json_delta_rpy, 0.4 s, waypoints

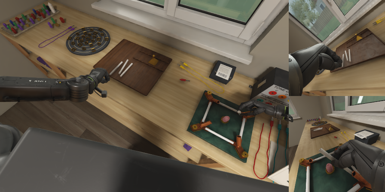R 449 -398 124, -31 66 -68, 90 43 0, 7, tips 13 29 105, 20 48 106, 5 49 105, -8 35 48, -18 35 43. L 453 277 193, 34 0 -94, -94 0 -34, 0, tips 13 -35 105, 20 -42 105, 6 -42 105, -8 -35 51, -18 -34 47. Base. Head 12 60. Camera 118 13 695, 49 11 -87, 21 -98 0

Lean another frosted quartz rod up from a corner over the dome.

{"right": {"position": {"x": 6.7, "y": -12.5, "z": -13.1}, "rotation": {"roll": -0.1, "pitch": 0.0, "yaw": 0.0}, "grip": 0.00, "thumb": {"thumb_x": 1.6, "thumb_y": 8.8, "thumb_z": -2.7}, "index": {"index_x": -1.1, "index_y": -4.7, "index_z": -1.4}, "middle": {"middle_x": -0.1, "middle_y": -2.8, "middle_z": -1.2}, "ring": {"ring_x": 0.0, "ring_y": 0.1, "ring_z": -0.1}, "little": {"little_x": 0.2, "little_y": 0.0, "little_z": -0.1}}, "left": {"position": {"x": 0.1, "y": -0.1, "z": 0.0}, "thumb": {"thumb_x": 0.9, "thumb_y": -4.4, "thumb_z": -1.5}, "index": {"index_x": -0.8, "index_y": 1.9, "index_z": -0.5}, "middle": {"middle_x": -0.6, "middle_y": 1.6, "middle_z": -1.6}, "ring": {"ring_x": 0.0, "ring_y": 0.0, "ring_z": -0.3}, "little": {"little_x": 0.2, "little_y": 0.0, "little_z": 0.0}}, "base": {"forward": -0.2, "left": 0.1, "turn_left": 0.0}}
